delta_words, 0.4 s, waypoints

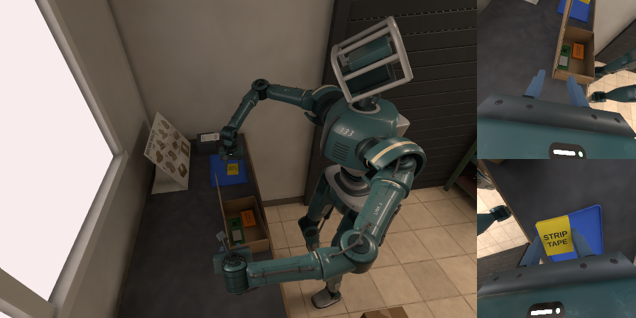R -82 817 921, 0 100 0, -100 0 -1, 54. L -75 744 436, -15 65 75, 98 0 19, 44. Base. Camera 944, -4 64 77, 100 6 0

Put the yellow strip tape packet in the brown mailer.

R right 36 down 2 near 140 ccw 5 close 2 L down 1 tipaway 0
